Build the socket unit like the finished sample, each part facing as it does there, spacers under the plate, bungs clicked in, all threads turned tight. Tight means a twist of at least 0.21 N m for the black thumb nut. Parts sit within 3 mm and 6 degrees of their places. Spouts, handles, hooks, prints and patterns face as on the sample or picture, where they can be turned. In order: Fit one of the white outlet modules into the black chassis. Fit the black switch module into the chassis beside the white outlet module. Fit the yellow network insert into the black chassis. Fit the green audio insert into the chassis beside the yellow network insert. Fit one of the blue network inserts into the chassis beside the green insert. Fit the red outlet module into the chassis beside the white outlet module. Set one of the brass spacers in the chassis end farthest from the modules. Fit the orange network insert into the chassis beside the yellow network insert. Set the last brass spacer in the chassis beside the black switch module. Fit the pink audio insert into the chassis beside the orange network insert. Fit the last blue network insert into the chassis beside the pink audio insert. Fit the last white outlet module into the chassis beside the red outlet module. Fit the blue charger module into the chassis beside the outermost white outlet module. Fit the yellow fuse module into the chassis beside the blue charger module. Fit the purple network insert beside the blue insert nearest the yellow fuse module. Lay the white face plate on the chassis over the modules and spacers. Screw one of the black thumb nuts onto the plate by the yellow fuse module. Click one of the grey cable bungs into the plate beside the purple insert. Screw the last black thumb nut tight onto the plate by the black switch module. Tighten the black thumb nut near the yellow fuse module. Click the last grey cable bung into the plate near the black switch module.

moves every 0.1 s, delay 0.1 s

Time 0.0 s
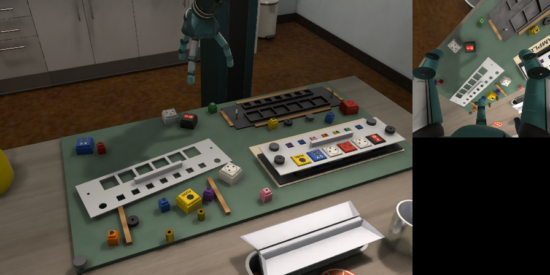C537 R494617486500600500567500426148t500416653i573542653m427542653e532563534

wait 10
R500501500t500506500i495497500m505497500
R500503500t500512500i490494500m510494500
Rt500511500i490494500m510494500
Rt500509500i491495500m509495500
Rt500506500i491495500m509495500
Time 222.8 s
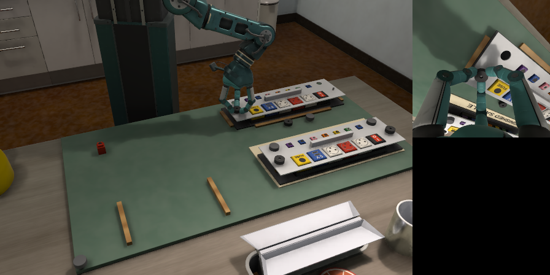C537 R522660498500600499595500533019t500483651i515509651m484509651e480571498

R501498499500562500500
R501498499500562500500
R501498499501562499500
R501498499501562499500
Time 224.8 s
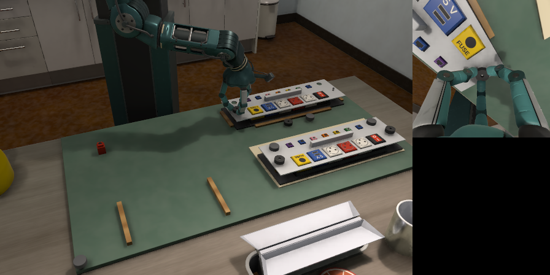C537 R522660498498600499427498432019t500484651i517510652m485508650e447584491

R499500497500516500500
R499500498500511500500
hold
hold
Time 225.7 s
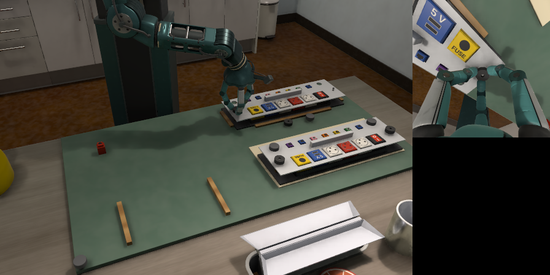C537 R523660499499600499419498442022t500482652i519511652m484509651e445585492

R494477490500495499500t500499499i501500499m499500499
R487473483500488499500t500496500i503502500m497502500
R481480474500479497500t500489501i508505500m491505501
R476492466499472496500t500488501m490506501
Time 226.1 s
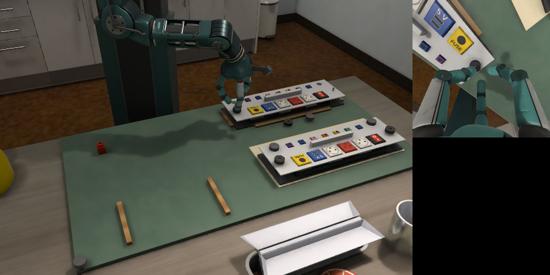C537 R520651494500600499426500433027t500479651i521512652m482510651e442585491

R472499460497468495500m492505501
R471500457496466495500
R470500456494464494500t500498500
R470501456491464494500i501501500
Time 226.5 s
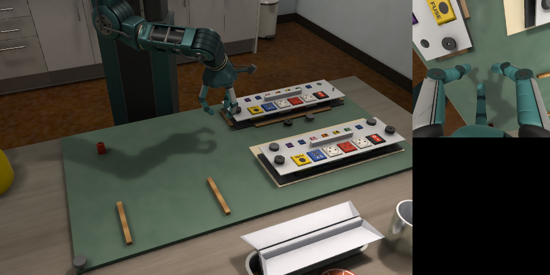C537 R508649477509600498463501407046t500469652i527516652m473515652e437585491

R469501457488465495500
R470501458486466495500
R470501458483466497500
R470501458480467499500
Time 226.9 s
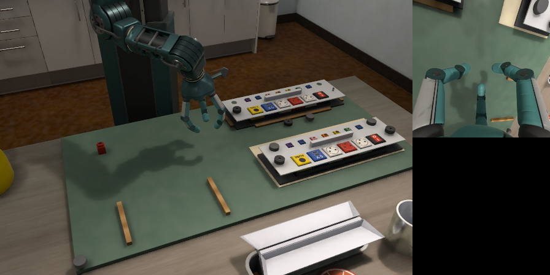C537 R496650460522597489510486401047t500468652i528516652m473516652e435585491

R469501456479466502500
R468501454478465507500
R468500452480465513500
R468500451484465518500
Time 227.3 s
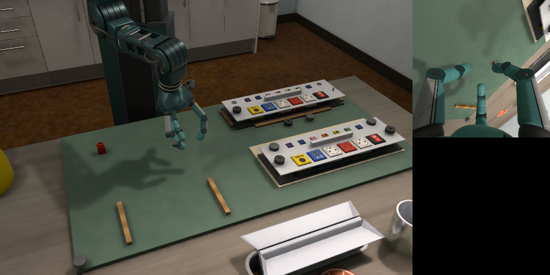C537 R484650442527593474555463425047t500468652i528516652m473516652e434585493

R469500450491465521500
R470500450497465522500
R471499450501464521500
R470499450503463519500
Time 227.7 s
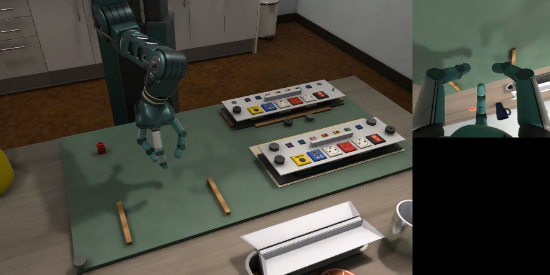C537 R470650423515596477591477464047t500468652i528516652m473516652e439585485

R469499450504462516500
R468500450505462514500
R467499448505461511500
R467499447505459508500
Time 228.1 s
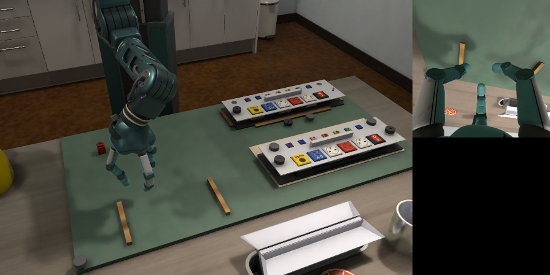C537 R457650404504599490599497515047t500468652i528516652m473516652e444583473

R467499447504458506500
R467500448503459504500
R468500449502460503500
R469499450501460502500
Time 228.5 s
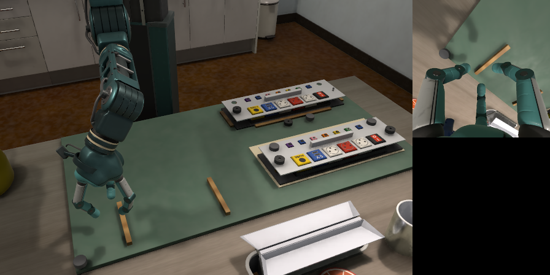C537 R443650384501600499575500566047t500468652i528516652m473516652e442579461

R472499454500464501500
R475499460500469500500
R483501472499479500500
R490503483498487500500
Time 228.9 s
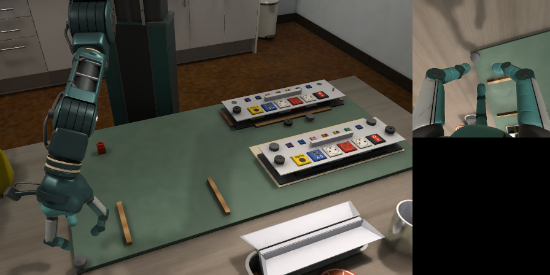C537 R432650367500600502537498593047t500468652i528516652m473516652e436572447

hold
R500501498
hold
hold
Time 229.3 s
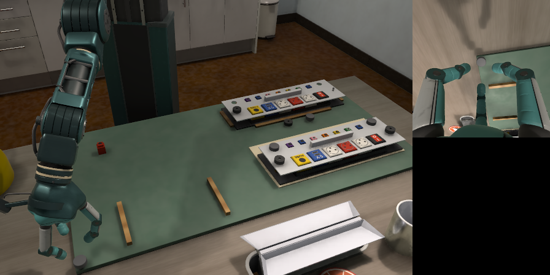C537 R430651365500600500531500595047t500468652i528516652m473516652e435570443

hold
hold
hold
R499501500
hold
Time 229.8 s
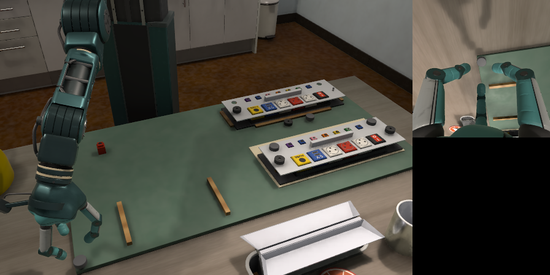C537 R430651364500600500531500595047t500468652i528516652m473516652e435570443

hold
hold
R500502500
R500509500e500508499
R501517500e500517499
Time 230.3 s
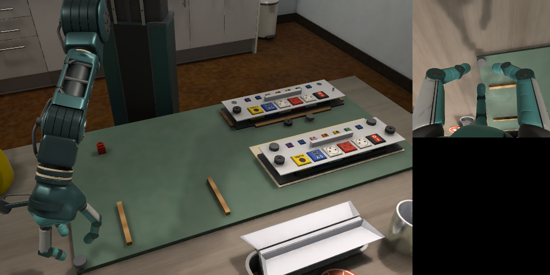C537 R430652364500600500531500595047t500468652i528516652m473516652e435569442

R501524500e500522499
R500525500e500521498
R500523500e500520499
R500516500e500522502
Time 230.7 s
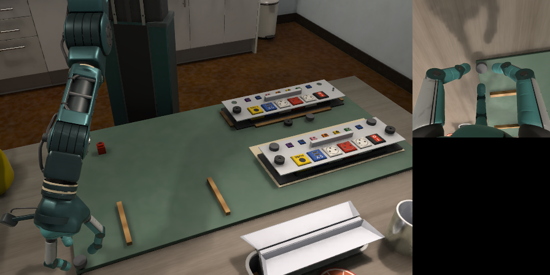C537 R430661364500600500531500595047t500468652i528516652m473516652e435577442

R500507500e500515502
Re500506501
hold
hold
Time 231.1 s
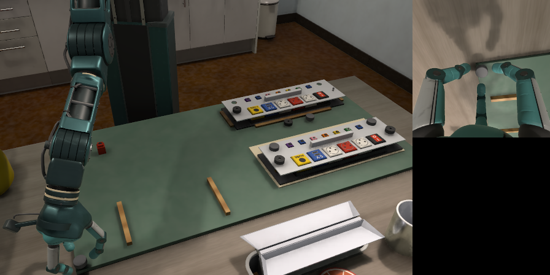C537 R430664364500600500531500595047t500468652i528516652m473516652e435583443

hold
R500499501
R500499502
R500499502
hold
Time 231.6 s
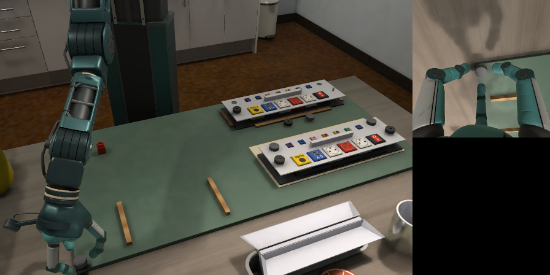C537 R430664365500600500531500595047t500468652i528516652m473516652e435583443

hold
hold
R501504500t500505500i496498500m504498500
R502507500t500510500i491495500m509495500
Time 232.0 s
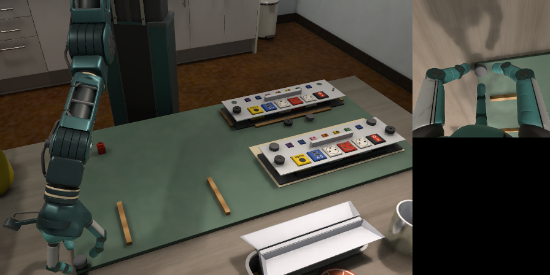C537 R430664365500600500531500595047t500468652i528516652m473516652e435583443

R502509500t500511500i490495500m510494500
R501509500t500511500i490494500m510494500
R500506500t500501500i499499500m502499500
R500503500t500506498i493496497m507496497
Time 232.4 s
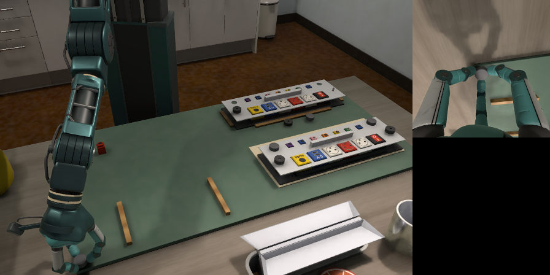C537 R431667365500600500531500595024t500480652i518511652m483510653e435582441

Rt500511495i485492492m514492492
Rt500515493i481489489m519489489
hold
hold
R500493500
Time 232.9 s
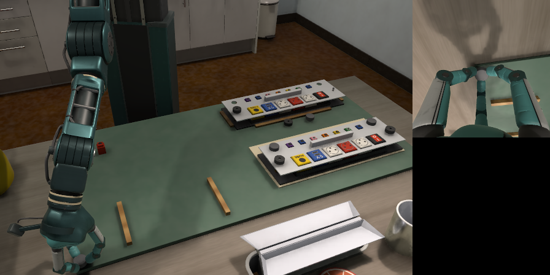C537 R431668365500600500531500595021t500482651i517510651m484509651e435581441

R500484501
R501467502
R504455508
R515460525500498500500
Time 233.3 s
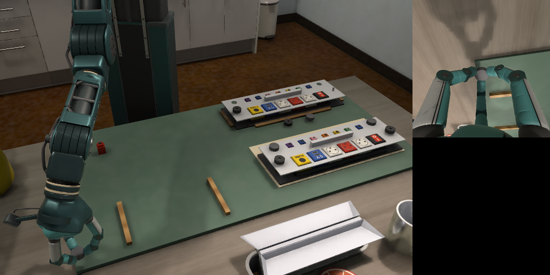C537 R431659365500600500531500595021t500482651i517510651m484509651e435584445

R526476543501495500500
R533491555501494500500
R535497558501494500500
R536500559501494500500
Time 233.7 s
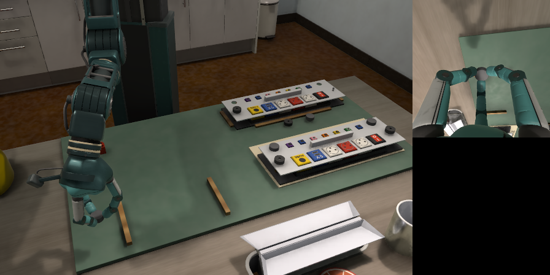C537 R441650383500600500525500597021t500482651i517510651m484509651e437593462

R536501559501494500500
R535501559500494500500
R535501559501494500500
R535501559501494500500
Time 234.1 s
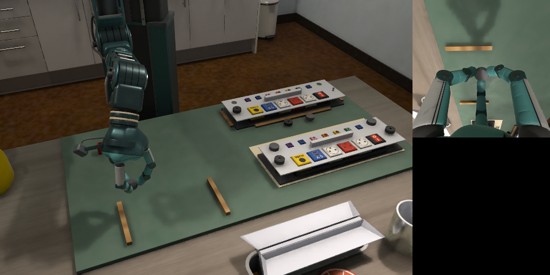C537 R456649406499600499516501599021t500482651i517510651m484509651e437598483

R535501558501494500500
R535501558501494499500
R536501558501494499500
R536501559501495500500
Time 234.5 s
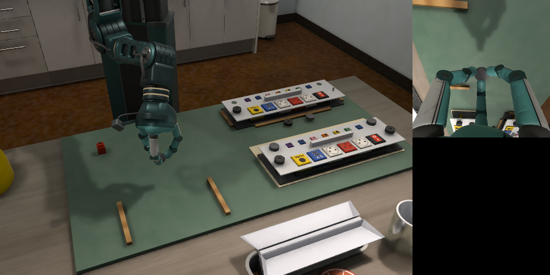C537 R470649430499600500508500600021t500482651i517510651m484509651e430598497

R536501559500495500500
R536501559501494499500
R536501559501494499500
R536501558501494500500
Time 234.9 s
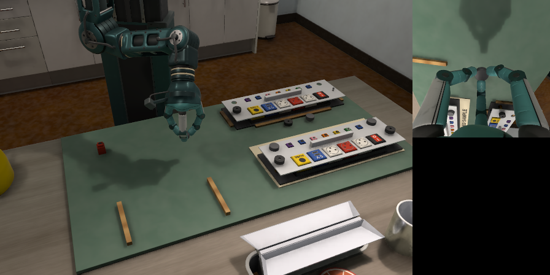C537 R485649454499600499500501600021t500482651i517510651m484509651e424598497

R536501558501494500500
R536501559501494500500
R537501559501494500500
R537501559501494500500
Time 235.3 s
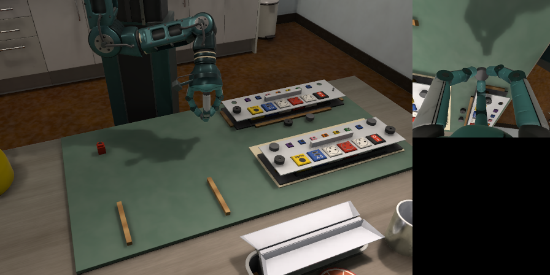C537 R499650477499600499492501600021t500482651i517510651m484509651e431598492

R537500559501494500500
R536500560501494500500
R535501558501494500500
R529507548501495500500
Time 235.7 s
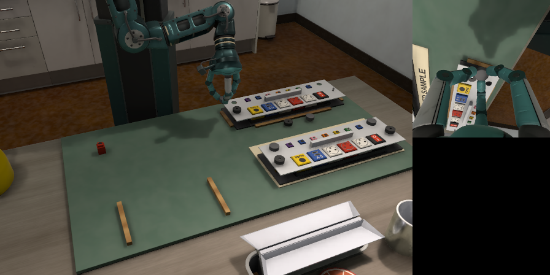C537 R514650501499600499484501599021t500482651i517510651m484509651e447597496

R521512535501497500500
R511516519
R504516507501499499500
R500511500
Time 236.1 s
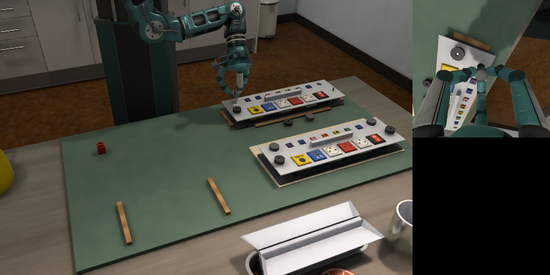C537 R521655513499600499480501598021t500482651i517510651m484509651e458594503

hold
hold
hold
hold
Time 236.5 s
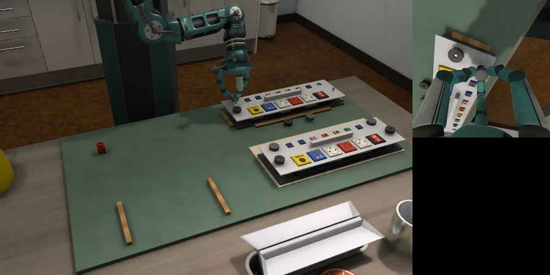C537 R521657513499600499479500598021t500482651i517510651m484509651e458594503

R500503499t500521488i473485482m526486482
R500506498t500525485i468482477m531483477
R499507498t500525484i468482476m532483476
R499506499i468482476m532483476
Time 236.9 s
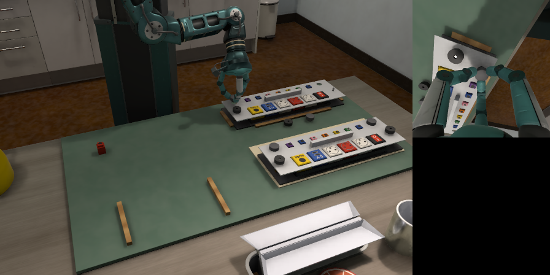C537 R521658513499600500479500598020t500482651i517510651m485509651e458594503

R500507500t500525485i468482476m531483476
R500508500m532483476
R500510500
R499512500501500500500
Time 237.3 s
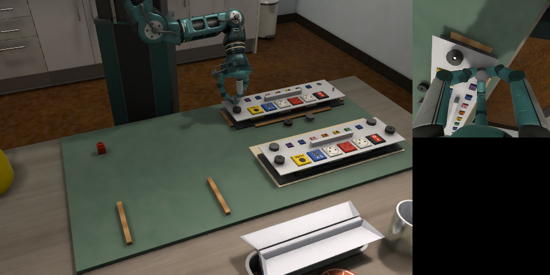C537 R522660513500600500479500598020t500483650i517510651m485509651e458594503

R499513500
R499513500
R499512500
hold
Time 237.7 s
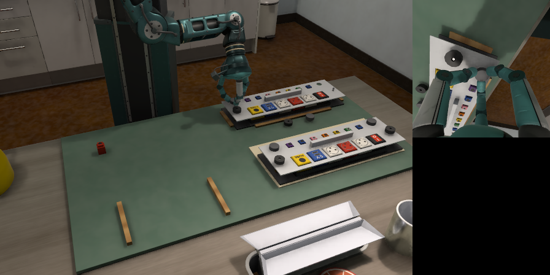C537 R522661513501600500479500598020t500483650i517510650m485509650e459594503

hold
R499506500t500513493i482490490m517490490
R500501500t500501500i499500500m501500500
R500496500t500499500i501500500m499500500
R500491500t500499500i501500500m499501500
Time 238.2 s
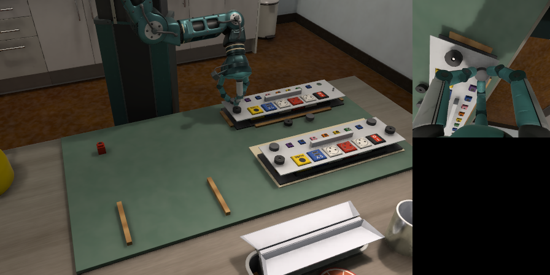C537 R522661513500600500479500598022t500481651i518510651m484509651e458594503

R500481500t500499499i501500499
R499473500t500498500i501501500m498501500
R499473500t500494501i504502501m494503501
R500480500t500494501i504503501m494504501
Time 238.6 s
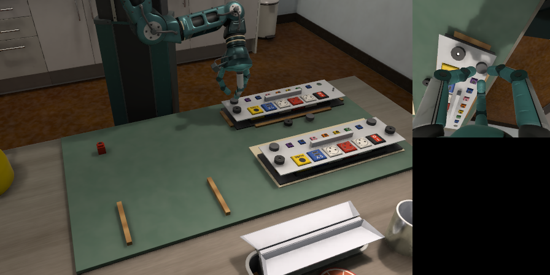C537 R521653513500600500479500598026t500479651i519511651m482510651e458594503

R501489500t500495501i504502501m495503501
R501496500t500497501
Rt500498501i502501501
Rm499501500
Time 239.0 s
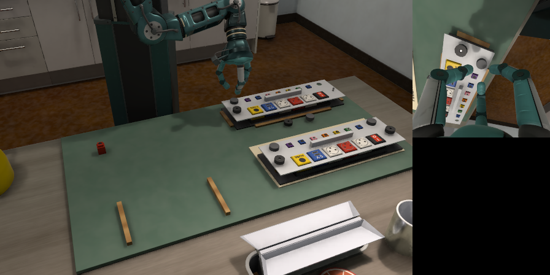C537 R522649513500600500479500598037t500473652i523513652m477513652e458594503

hold
Rt500499500 B498500495
B495500487
B491500476
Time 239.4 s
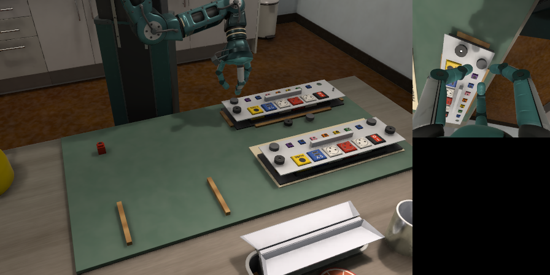C537 R522649512500600500480500598039t500472652i524514653m476514652e458594503

B488500466
B484501457
R500500500 B481501449
B478501441
